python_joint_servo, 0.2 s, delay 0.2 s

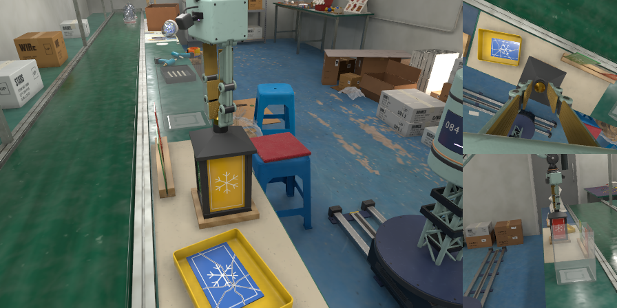R joints -4 46 81 0 53 168, 930 60 273, 0 0 -100, 27 -96 0, 44. Torso joints 160. Base. Camera 1063 739 551, -20 -85 -49, -97 24 -2
arm.servo_j([-0.067, 0.801, 1.409, 0.001, 0.932, 2.934])
arm.gripper.move(0.044)
torso.move(0.160)
base.move(0.000, 0.000, 0.000)

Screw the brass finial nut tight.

arm.servo_j([-0.067, 0.791, 1.403, 0.001, 0.948, 2.940])
